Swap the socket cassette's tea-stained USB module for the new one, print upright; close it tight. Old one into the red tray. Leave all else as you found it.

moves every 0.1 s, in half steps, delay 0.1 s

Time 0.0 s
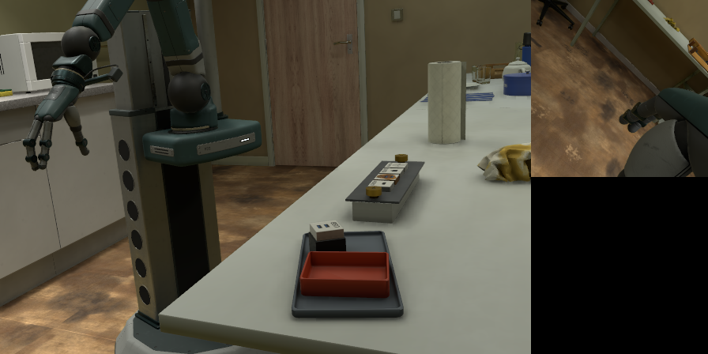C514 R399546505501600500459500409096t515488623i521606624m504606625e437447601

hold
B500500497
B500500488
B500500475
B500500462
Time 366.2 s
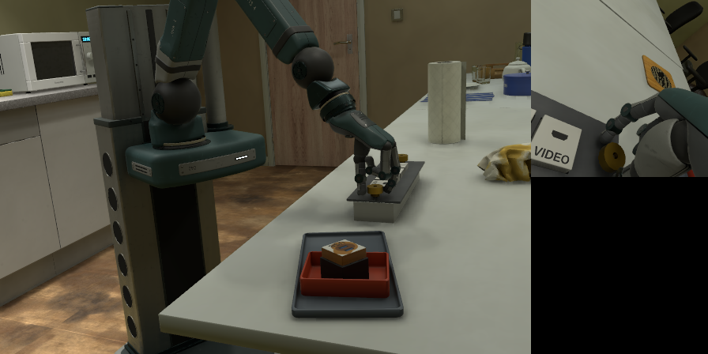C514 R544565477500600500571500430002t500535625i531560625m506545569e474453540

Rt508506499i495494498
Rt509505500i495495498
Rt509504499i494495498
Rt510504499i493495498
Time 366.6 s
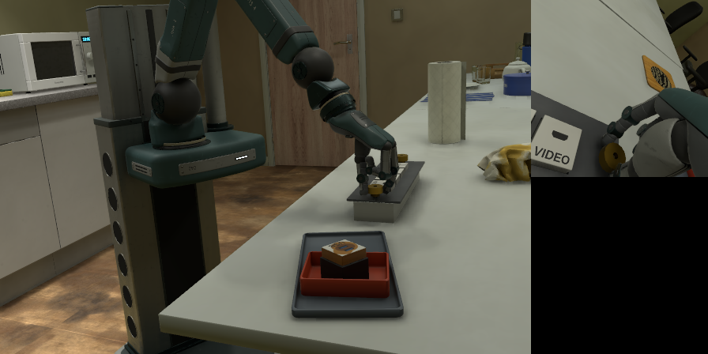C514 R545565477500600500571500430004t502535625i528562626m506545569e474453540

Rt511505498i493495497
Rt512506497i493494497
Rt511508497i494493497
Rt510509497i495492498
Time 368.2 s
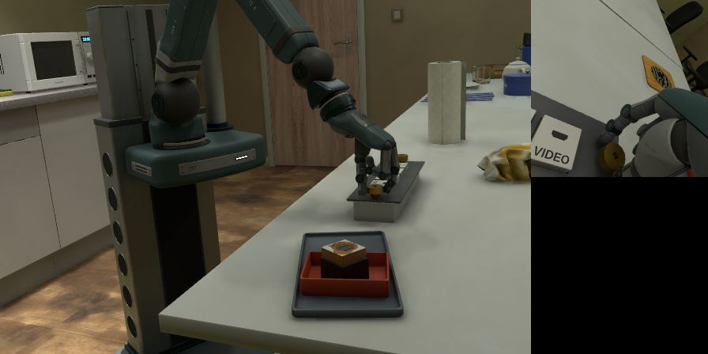C514 R544565477500600500571500430002t500536624i530561625m506545569e474453540

Rt508505500i495494498
Rt509504500i495495498
Rt510504499i494495498
Rt511505498i493495497
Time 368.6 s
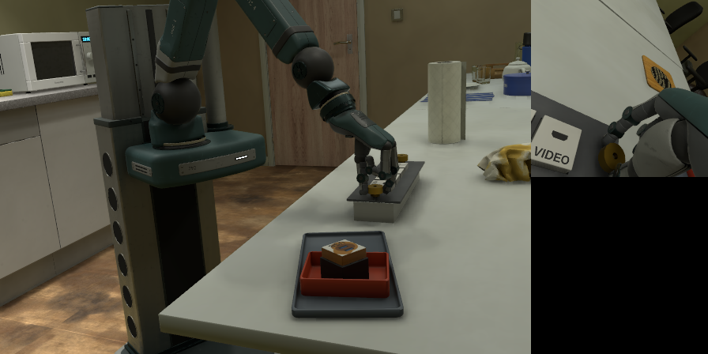C514 R545565477500600500572500430005t503534625i527562626m506545569e474453540

Rt512506498i493494498
Rt512507497i493493497
Rt510508498i494492498
Rt509509498
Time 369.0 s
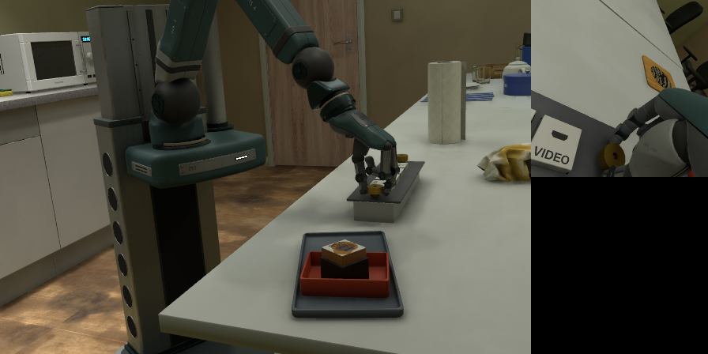C514 R544565477500600500572500430011t511530625i518566626m506545569e474453540

Rt504499500i498501500
Rt503496500i499504500
Rt501496500i499505500
Rt496497500i504503500
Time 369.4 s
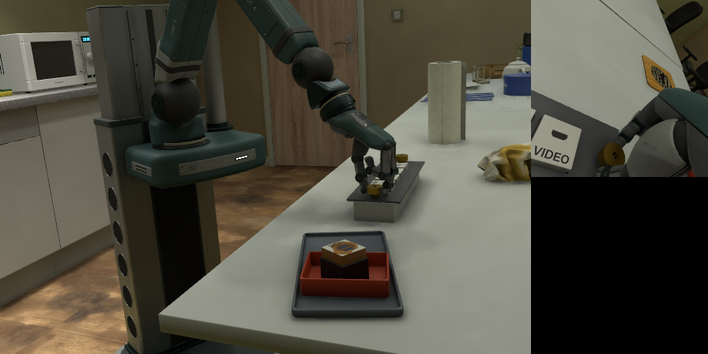C514 R544565477500600500572500430015t517527625i515569626m506545569e474453540

Rt488501500i511499500
Rt483505500i516495500
Rt484508499i514492499
Rt493509499i507492499
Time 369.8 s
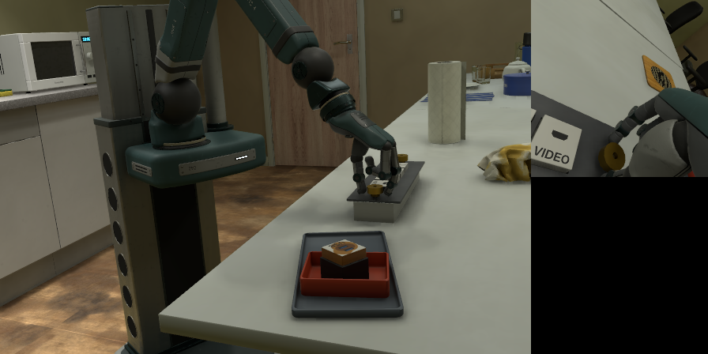C514 R544565477500600500571500430014t503527625i527568626m506545569e474453540

Rt502510499i499491499
Rt507511499i494490498
Rt509507500
Rt508505500
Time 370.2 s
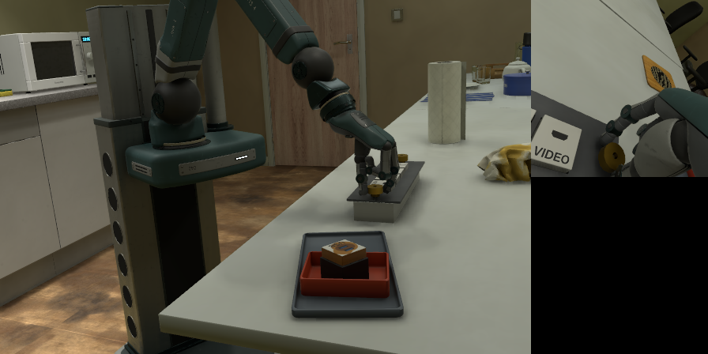C514 R544565477500600500571500430002t501536624i529561625m506545569e474453540

Rt508504500i495495498
Rt509505499i494495498
Rt510505499i493495498
Rt512505498i493494498
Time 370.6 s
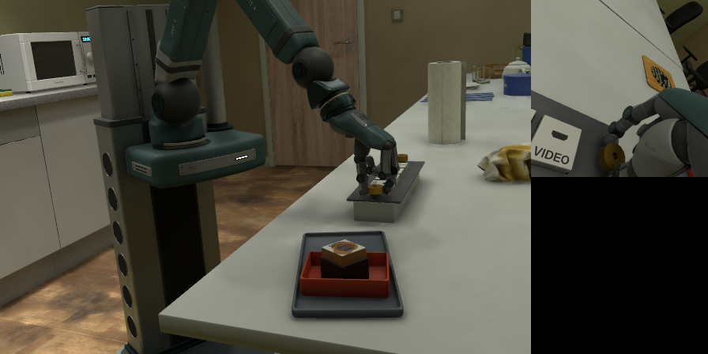C514 R545565477500600500572500430006t504533625i526563625m506545569e474453540

Rt512506498i493494498
Rt511508497i493493497
Rt509509497
Rt505500500i497501500
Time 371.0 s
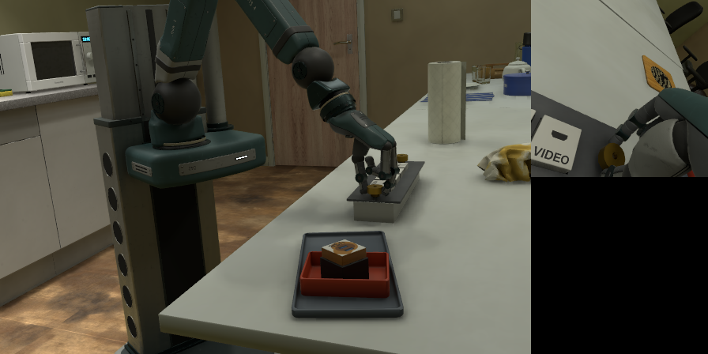C514 R544565477500600500572500430011t514529625i516566625m506545569e474453540

Rt503498500i499503500
Rt502496500i499505500
Rt499497500i501503500
Rt491499500i507501500
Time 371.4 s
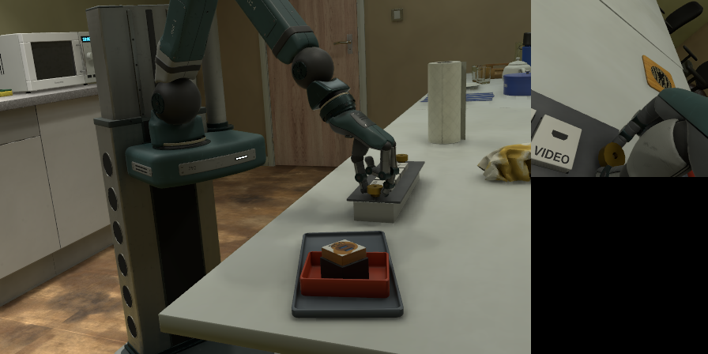C514 R544565477500600500572500430017t516526625i515571625m506545569e474453540

Rt485503500i514496500
Rt483507500i516493500
Rt489509499i510492499
Rt498510499i502491499
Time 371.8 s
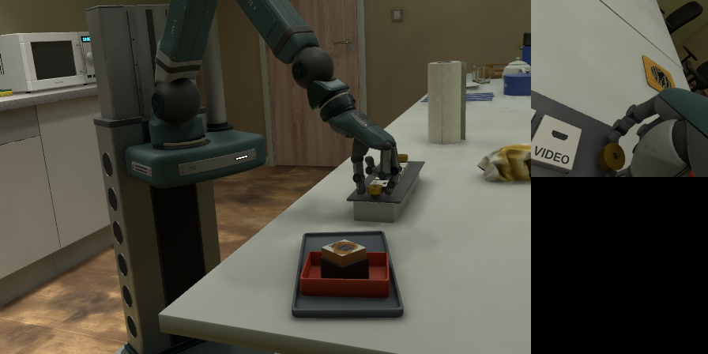C514 R544565477500600500571500430009t499530625i531565625m506545569e474453540

Rt506511499i496490498
Rt508510499i494490498
Rt508505500i495494499
Rt508504500
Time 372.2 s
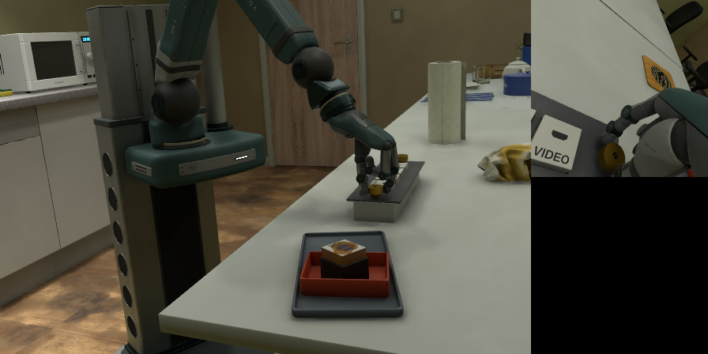C514 R544565477500600500571500430001t500536624i529560625m506545569e474453540

Rt510504500i495495498
Rt510504499i494495498
Rt511505498i492495497
Rt512506498i493494498
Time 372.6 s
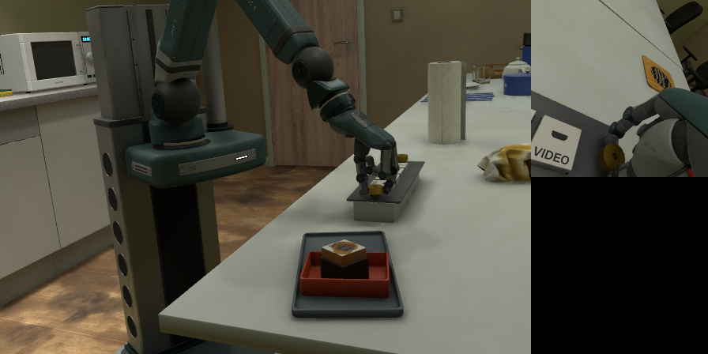C514 R545565477500600500571500430006t505533625i525564626m506545569e474453540

Rt512507497i493493497
Ri495492498
Rt509510498
Rt504499500i498502500
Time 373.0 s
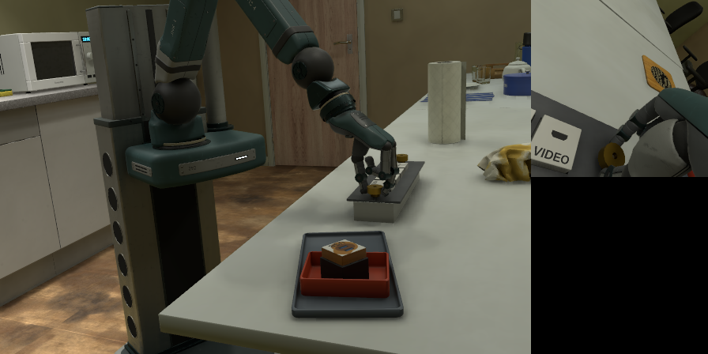C514 R544565477500600500572500430011t514529625i516566625m506545569e474453540

Rt503496500i499505500
Rt500496500
Rt494497500i505503500
Rt487501500i512498500
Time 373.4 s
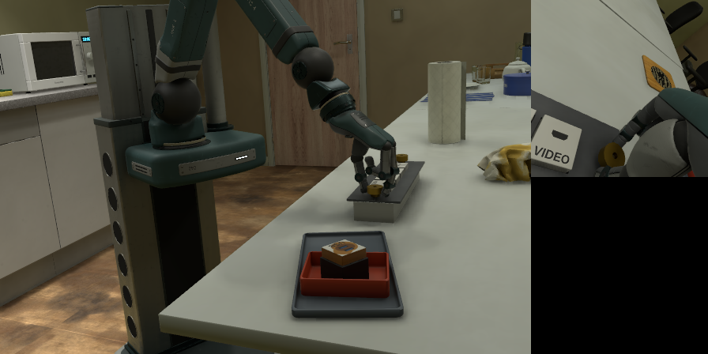C514 R544565477500600500572500430017t516526625i515571626m506545569e474453540

Rt483506500i516494500
Rt487509499i513492499
Rt495510499i505491499
Rt503510499i498490498
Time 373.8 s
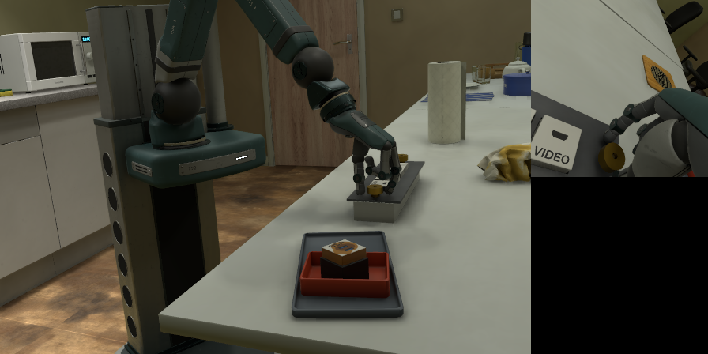C514 R544565477500600500572500430009t499531625i532565625m506545569e474453540

Rt507510499i494490498
Rt508506500i495493499
Rt508505500i495494499
Rt509504500i495495498
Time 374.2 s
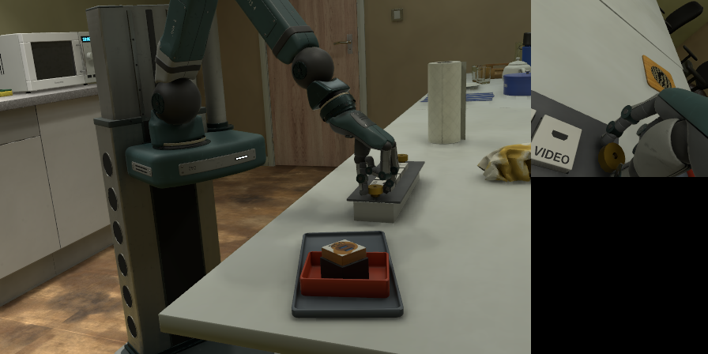C514 R544565477500600500571500430003t502535625i529561626m506545569e474453540

Rt510505499i494495498
Rt510505498i493495497
Rt511506498i492494498
Rt512507497i493493497
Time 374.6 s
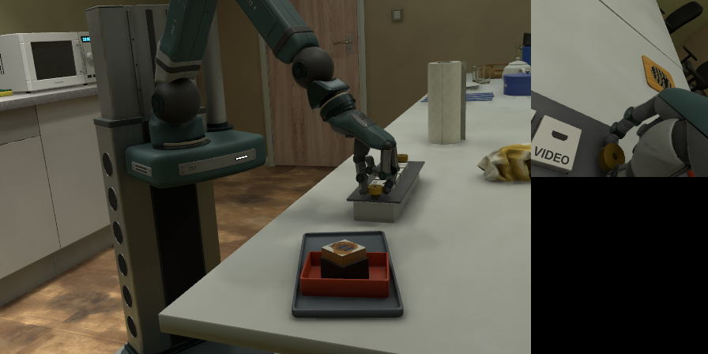C514 R545565477500600500572500430008t506532625i524564626m506545569e474453540

Rt511508498i494492498
hold
Rt504500500i497501500
Rt503497500i499504500
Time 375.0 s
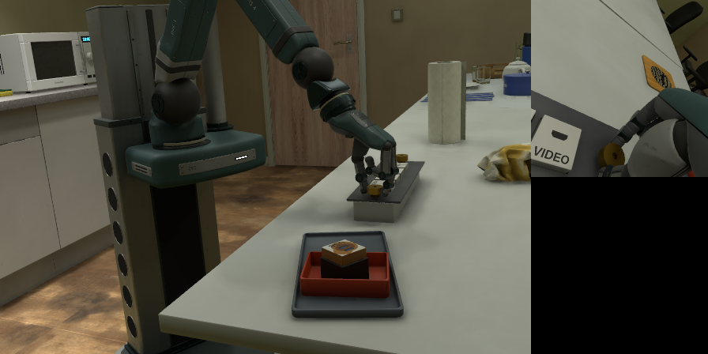C514 R544565477500600500572500430012t515529625i515567626m506545569e474453540

Rt502496500i499505500
Rt497497499i502503499
Rt490500500i509500500
Rt484504500i515495500
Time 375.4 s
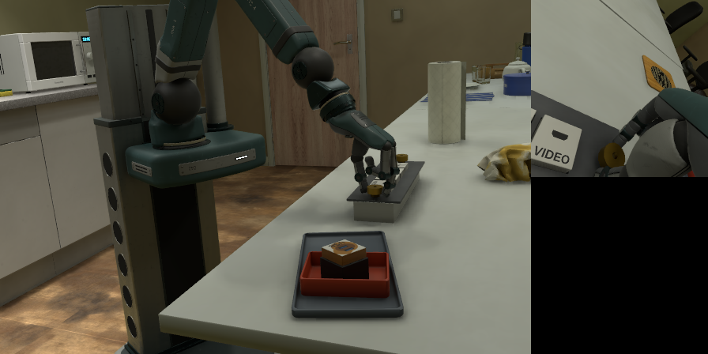C514 R544565477500600500572500430017t515525625i516571625m506545569e474453540

Rt484508500i515493500
Rt491509499i509492499
Rt500510499i501491499
Rt506511499i495490498
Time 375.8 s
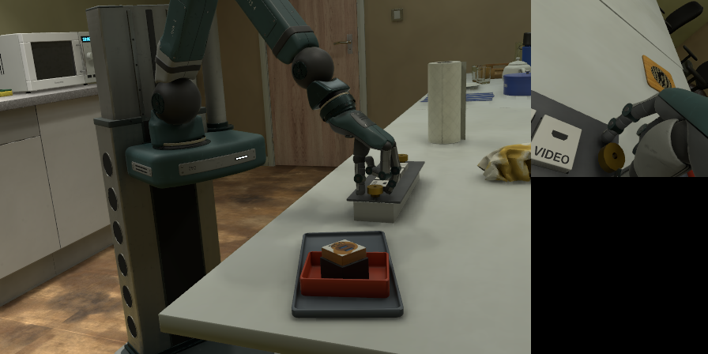C514 R544565477500600500571500430006t498533625i532563625m506545569e474453540

Rt508509499i494490498
Rt508505500i495494498
Rt509504500i495495498
Rt509504499i494495498
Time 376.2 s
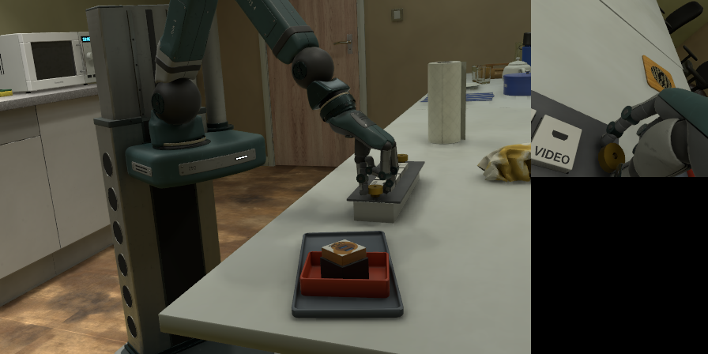C514 R544565477500600500571500430002t501535625i529561625m506545569e474453540

Rt510505499i493495498
Rt511505498i493495498
Rt512506498i493494498
Rt511508497i493493497
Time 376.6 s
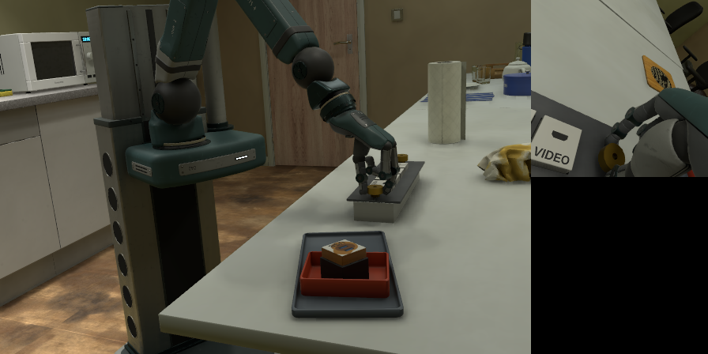C514 R545565477500600500572500430009t507531625i522565626m506545569e474453540

Rt510509497
Ri498491498
Rt503498500i498502500
Rt502495500i499505500
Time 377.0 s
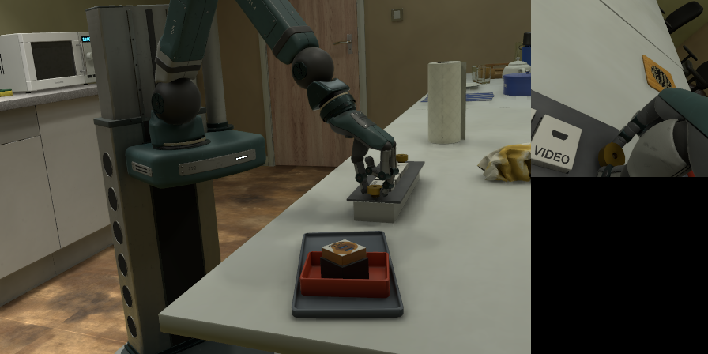C514 R544565477500600500572500430011t515529625i515567625m506545569e474453540

Rt499496500i500504500
Rt493498500i507502500
Rt486503500i513498500
Rt483507500i516493500
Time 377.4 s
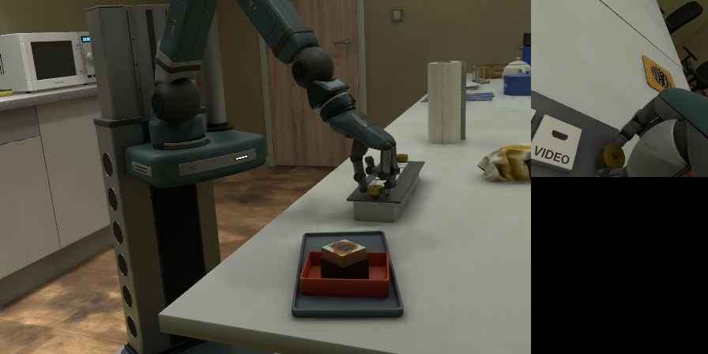C514 R544565477500600500572500430017t512525625i518571625m506545569e474453540

Rt488509500i511492500
Rt497509499i504491499
Rt505511499i497490498
Rt508510499i494490498
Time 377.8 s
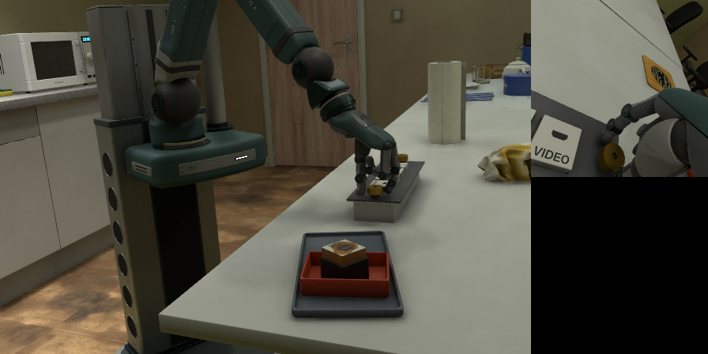C514 R544565477500600500571500430002t500535625i531561625m506545569e474453540

Rt508506500i495494498
Rt508505500i495494498
Rt509504500i495495498
Rt510504499i494495498
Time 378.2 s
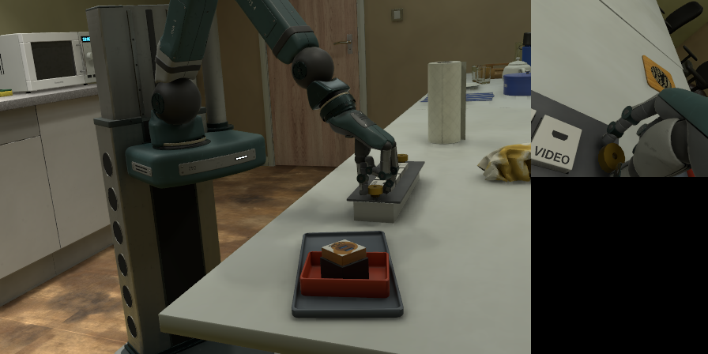C514 R544565477500600500572500430004t502534625i528562625m506545569e474453540

Rt511505498i493495498
Rt512506498i493494498
Rt512507497i493493497
Rt511508497i494492497
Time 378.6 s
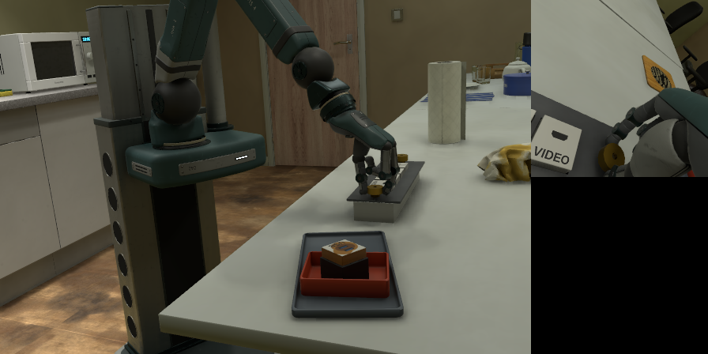C514 R544565477500600500572500430010t510530625i520566626m506545569e474453540

hold
Rt504499500i497501500
Rt502497500i499504500
Rt501496500i499505500
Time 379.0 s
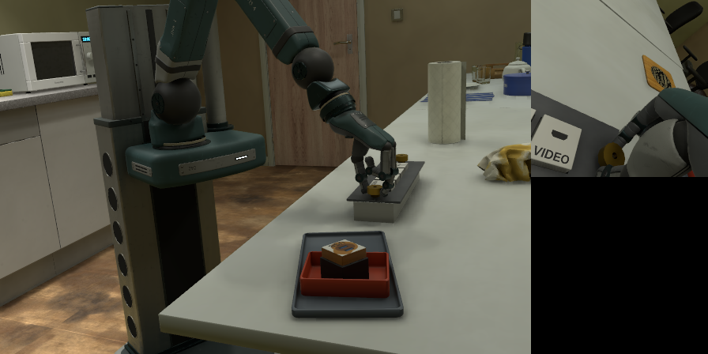C514 R544565477500600500572500430013t516528625i515567625m506545569e474453540

Rt496497500i504503500
Rt488500500i510500500
Rt483505500i515495500
Rt484508500i514492500
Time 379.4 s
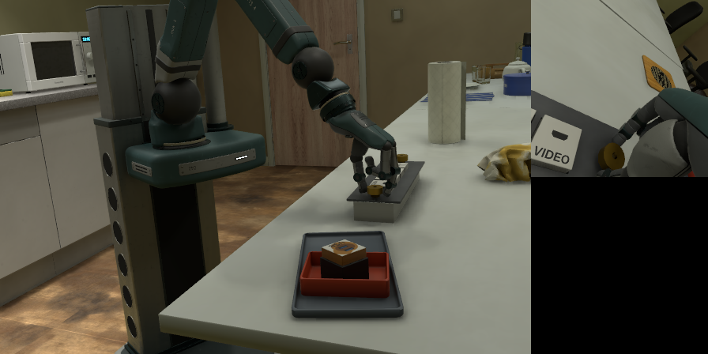C514 R544565477500600500572500430017t509525625i521570625m506545569e474453540

Rt493509500i507492500
Rt502510500i500491499
Rt508511499i495490498
Rt509508500i495492498
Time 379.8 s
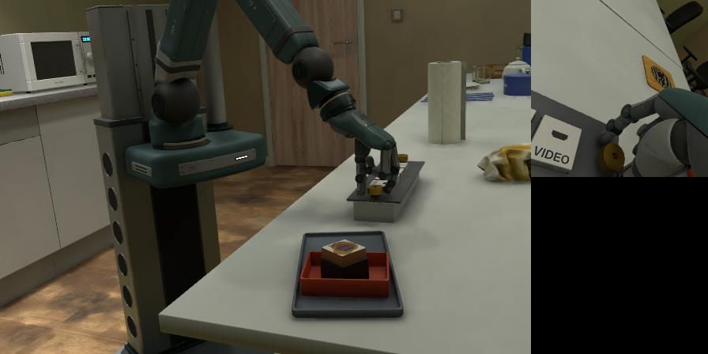C514 R544565477500600500571500430003t500535625i530561625m506545569e474453540

Ri495494498
Rt509504499
Rt509505499i494495498
Rt510505498i493495497
